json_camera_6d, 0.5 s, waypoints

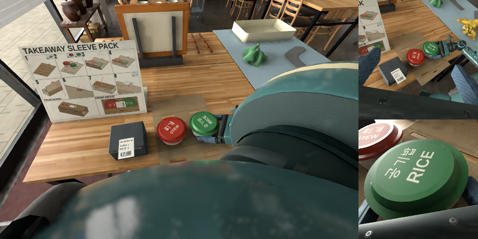R 104 34 588, -85 -2 53, 37 -73 57, 99. L -212 -23 94, 46 -28 84, 85 42 -33, 110. Base. Head -39 52. Camera 507, 0 -62 -79
{"right": {"position": [0.104, 0.034, 0.588], "rotation": [-0.373, -0.681, -0.630, 0.372, -0.732, 0.571], "gripper": 0.099}, "left": {"position": [-0.212, -0.023, 0.094], "rotation": [0.261, -0.864, -0.430, 0.848, 0.418, -0.326], "gripper": 0.110}, "base": [0.000, 0.000, 0.000], "head": [-0.673, 0.908]}

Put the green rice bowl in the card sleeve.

{"right": {"position": [0.104, 0.035, 0.590], "rotation": [-0.372, -0.681, -0.631, 0.372, -0.732, 0.571], "gripper": 0.110}, "left": {"position": [-0.212, -0.023, 0.094], "rotation": [0.261, -0.864, -0.430, 0.848, 0.418, -0.326], "gripper": 0.110}, "base": [0.000, 0.000, 0.000], "head": [-0.672, 0.908]}
